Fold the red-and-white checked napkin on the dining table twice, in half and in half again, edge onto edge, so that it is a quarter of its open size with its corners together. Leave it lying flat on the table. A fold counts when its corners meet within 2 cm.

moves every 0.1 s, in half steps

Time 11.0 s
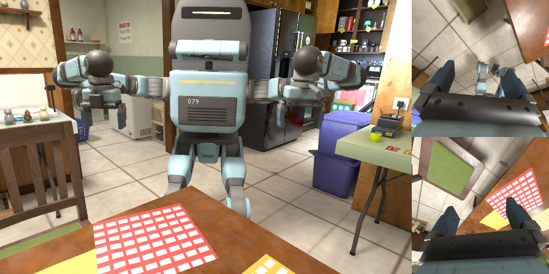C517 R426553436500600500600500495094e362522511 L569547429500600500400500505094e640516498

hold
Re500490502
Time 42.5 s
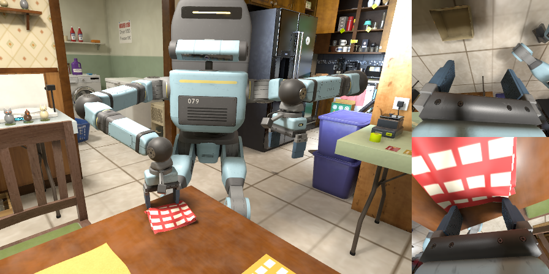C517 R469614429501600500407501463080e391549490 L564570436500600500457500590094e643521498

R496504499
hold
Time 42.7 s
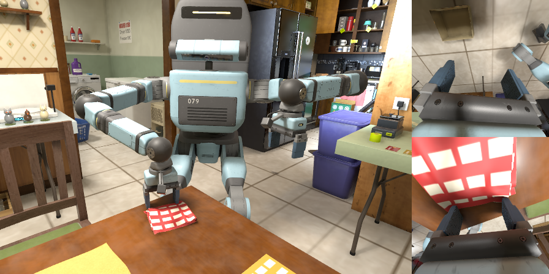C517 R468614428501600500407501463080e391549490 L564570436500600500457500590094e643521498

hold
hold
R498496498
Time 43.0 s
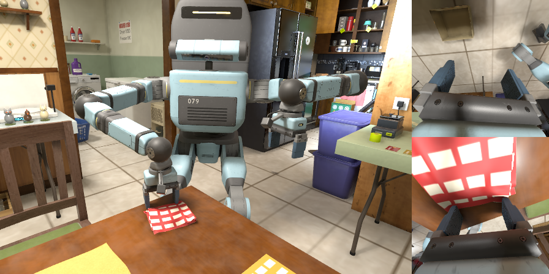C517 R468614428501600500407501463080e391549490 L564570436500600500457500590094e643521498

R498488498
R500474500
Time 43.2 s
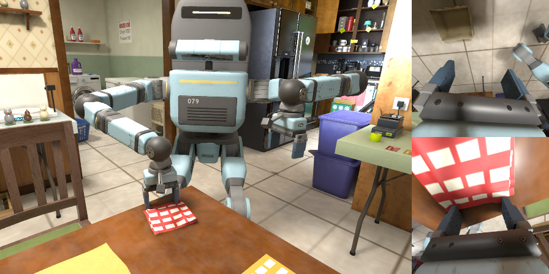C517 R468613428501600501407501463080e391548490 L564570435500600500457500590094e643521498

R500462502
R500456500
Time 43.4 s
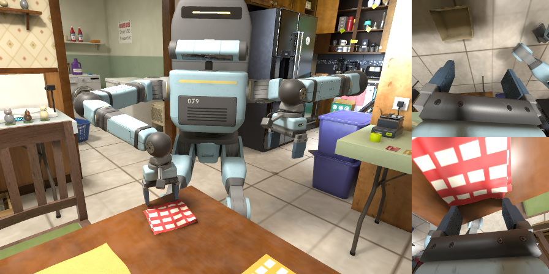C517 R468609428501600500407501463080e390546490 L564570436500600500457500590094e643521498

R500460500
R500476500
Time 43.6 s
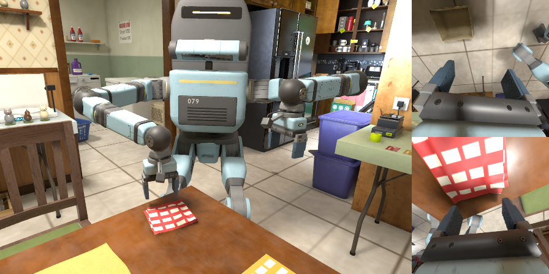C517 R468604428501600500407501463080e390544490 L564570436500600500457500590094e643521498

hold
hold
hold
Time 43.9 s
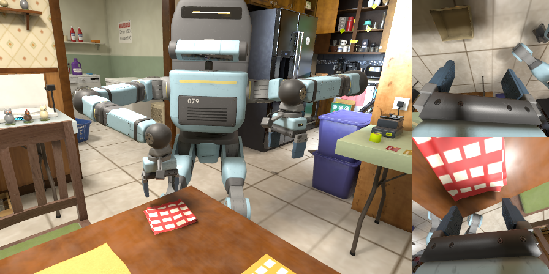C517 R468603428501600501407501463080e390544490 L564570436500600500457500590094e643521498

hold
R498480502500500500504
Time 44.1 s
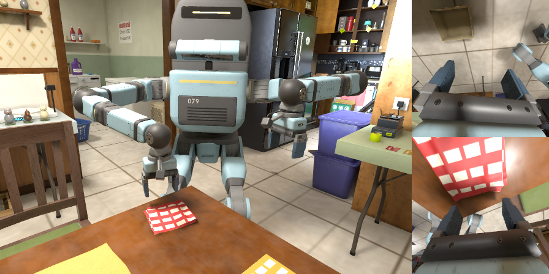C517 R468603429501600501407501463080e390544490 L564570436500600500457500590094e643521498

R493456507500500500512
R482430519
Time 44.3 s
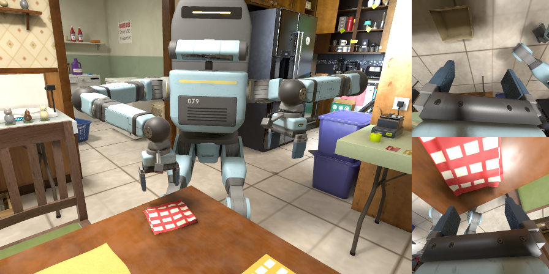C517 R467597430501600501407501463092e389542490 L564570435500600500457500590094e643521498

R472418532500500500504
R467424537500500500500
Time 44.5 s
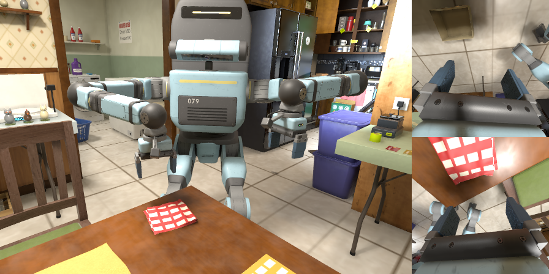C517 R463587434501600500407501463094e384537493 L564570436500600500457500590094e643521498

R468438535
R475456526
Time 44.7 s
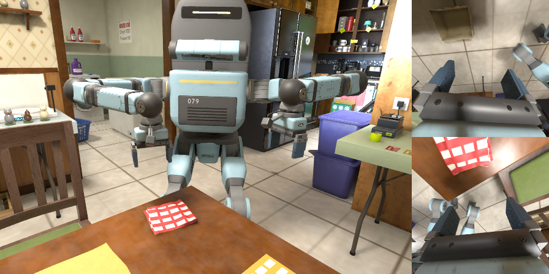C517 R460581437501600500407501463094e380534496 L564570436500600500456500590094e643521498

R484472518
R493486509
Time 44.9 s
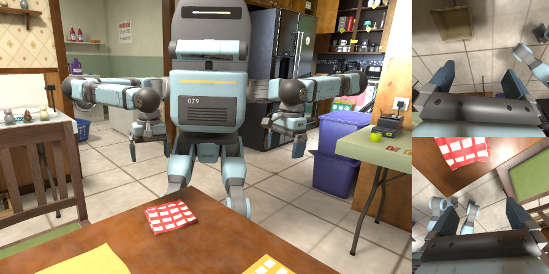C517 R459578439501600500407501463094e377533497 L564570436500600500457500590094e643521498

R498496502
hold
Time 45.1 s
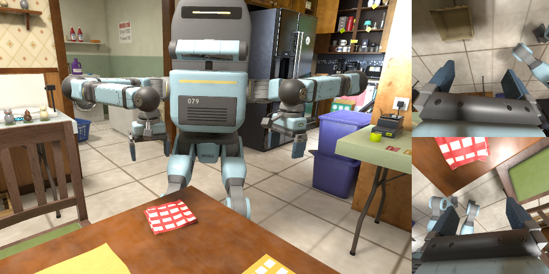C517 R459578439501600500407501463094e377532497 L564570436500600500457500590094e643521498

hold
hold
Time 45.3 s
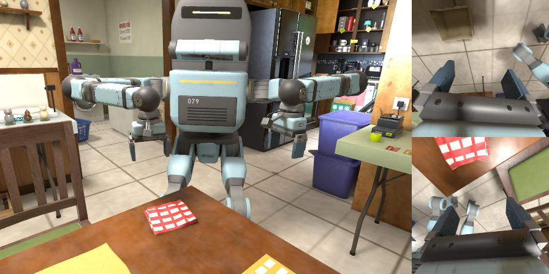C517 R459578439501600500407501463094e377532497 L564570436500600500457500590094e643521498

hold
hold
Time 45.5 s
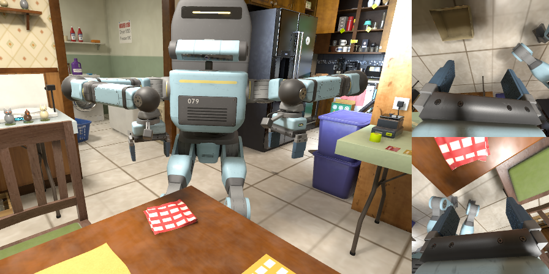C517 R459578439501600500407501463094e377532497 L564570436500600500457500590094e643521498

hold
hold
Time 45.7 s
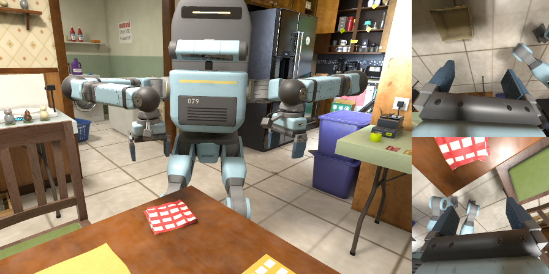C517 R459578439501600500407501463094e377532497 L564570436500600500457500590094e643521498

hold
hold
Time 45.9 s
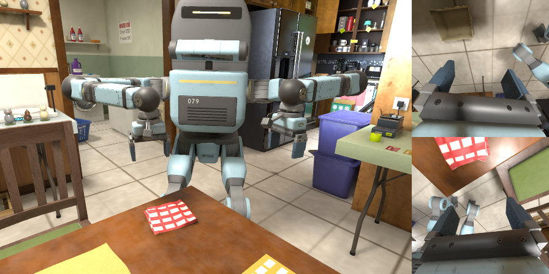C517 R459578439501600500407501463094e377532497 L564570436500600500457500590094e643521498

done
